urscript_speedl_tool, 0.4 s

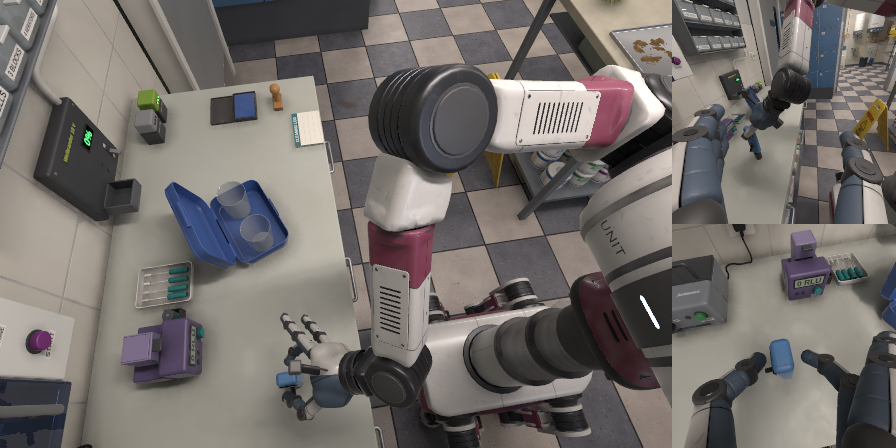R -95 662 26, -72 70 -2, -2 0 100, 40, tips 0 -30 145, 23 99 132, 0 27 146, -23 102 130. L 118 499 -127, -38 17 91, 92 20 35, 126, tips 0 76 145, 23 -74 147, 0 -74 147, -23 -74 147. Camera 818, -2 90 44, 100 2 0

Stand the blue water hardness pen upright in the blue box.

speedl(in_tool([0.000, 0.000, 0.000, 0.00, 0.00, 0.00]), a=5) # right
rq_move(190) # right
set_thumb([0.000, 0.013, 0.000]) # right
set_index([0.000, 0.000, 0.000]) # right
set_middle([0.000, -0.009, -0.001]) # right
set_ring([0.000, 0.000, 0.000]) # right
speedl(in_tool([0.000, 0.000, 0.000, 0.00, 0.00, 0.00]), a=5) # left
rq_move(0) # left
set_thumb([0.000, 0.000, 0.000]) # left
set_index([0.000, 0.000, 0.000]) # left
set_middle([0.000, 0.000, 0.000]) # left
set_ring([0.000, 0.000, 0.000]) # left
